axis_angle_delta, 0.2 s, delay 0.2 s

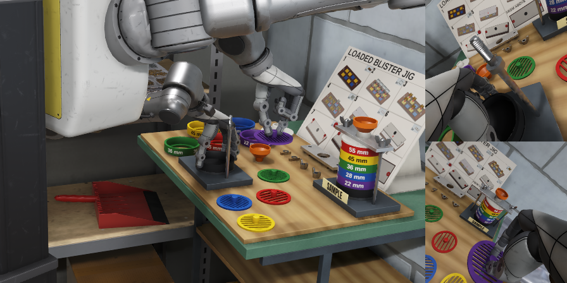R 415 -190 222, 0 1 -100, 92 -38 0, 2, tips 16 37 134, 17 61 135, 7 48 68, -11 46 60. L 518 55 55, 0 0 -100, -100 4 0, 87, tips 10 0 134, 25 -102 136, 7 -104 135, -11 -101 131. Base. Camera -668 -1013 685, 69 63 -34, 69 -72 6

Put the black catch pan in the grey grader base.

right position: 0.0 0.0 0.0; gripper: 0.0; thumb: 0.1 1.6 -0.5; index: 0.2 -1.5 -0.6; middle: 0.0 0.0 0.0; ring: 0.0 0.0 0.0
left position: 0.0 0.0 0.2; rotation: -0.84 -0.41 -0.35 0.1; gripper: 8.7; thumb: 0.0 0.1 0.0; index: 0.0 -0.1 0.0; middle: 0.0 -0.1 0.0; ring: 0.0 -0.1 0.0
base: 0.0 0.0 0.0
